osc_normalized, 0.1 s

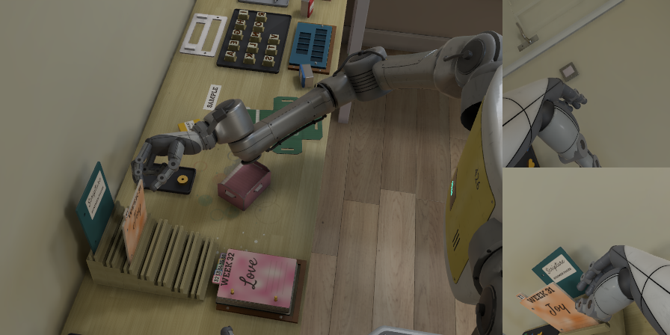R 702 -115 164, 16 95 -25, 99 -16 4, 12, tips 16 36 134, 26 64 135, 7 65 135, -11 43 72. L 486 331 371, 79 -60 12, -61 -79 -2, 104, tips 9 10 133, 25 -112 135, 6 -113 135, -11 -113 131. Base. Camera 360 665 1176, 10 -64 -76, -98 -17 1

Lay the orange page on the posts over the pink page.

[0.000, 0.051, 0.000, 0.000, 0.000, 0.000, 0.77, 0.000, 0.000, 0.000, 0.000, 0.000, 0.000, 0.000, 0.000, 0.000, 0.000, 0.000, 0.000, 0.000, 0.000, 0.000, 0.000, 0.000, 0.000, -1.00, 0.000, 0.000, 0.000, 0.000, 0.000, 0.000, 0.000, 0.000, 0.000, 0.000, 0.000, 0.000, 0.000, 0.000, 0.000]
